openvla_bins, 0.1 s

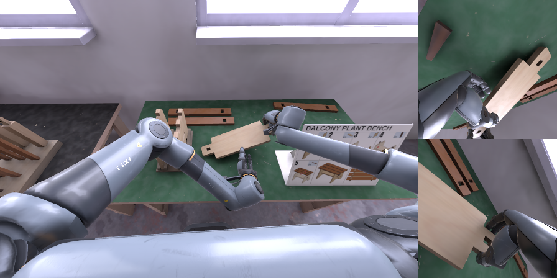R 310 -54 704, 31 50 81, -21 -79 57, 50, tips 17 14 124, 27 81 125, 6 81 124, -16 81 121. L 155 69 648, 7 -84 53, -22 -53 -82, 47, tips 17 -15 124, 26 -79 125, 6 -79 125, -15 -79 121. Base. Camera 1443, 0 -59 -81

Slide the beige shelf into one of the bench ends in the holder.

128 128 128 128 128 128 93 128 128 128 128 128 128 128 128 128 128 128 128 129 132 135 129 131 123 127 128 128 128 128 128 128 128 128 128 128 128 128 128 128 128
